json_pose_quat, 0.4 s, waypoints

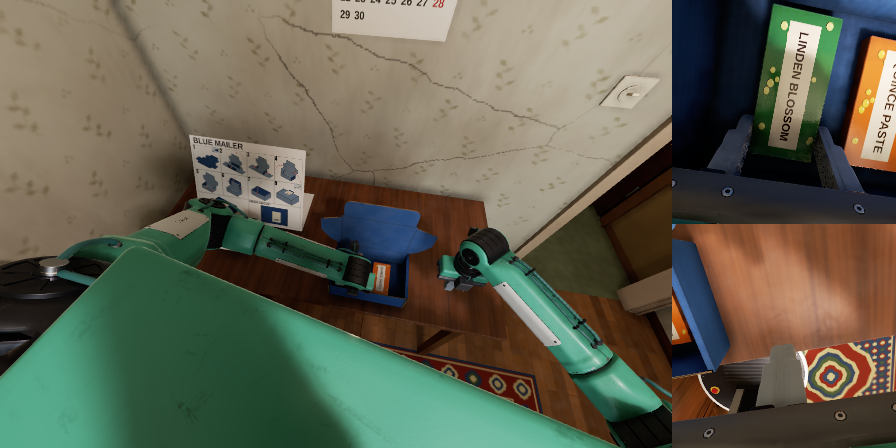R 487 -158 142, 0 -1 -100, 18 -98 1, 0. L 443 97 19, 25 4 -97, 18 -98 1, 54. Base. Head 22 55. Camera 113 33 830, 54 21 -82, 37 -93 0
{"right": {"position": [0.487, -0.158, 0.142], "rotation": [0.003, 0.996, 0.089, 0.002], "gripper": 0.000}, "left": {"position": [0.443, 0.097, 0.019], "rotation": [0.008, -0.988, -0.091, -0.127], "gripper": 0.054}, "base": [0.000, 0.000, 0.000], "head": [0.382, 0.959]}

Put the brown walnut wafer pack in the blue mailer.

{"right": {"position": [0.487, -0.157, 0.142], "rotation": [0.004, 0.996, 0.094, 0.001]}, "left": {"position": [0.444, 0.097, 0.019], "gripper": 0.075}}
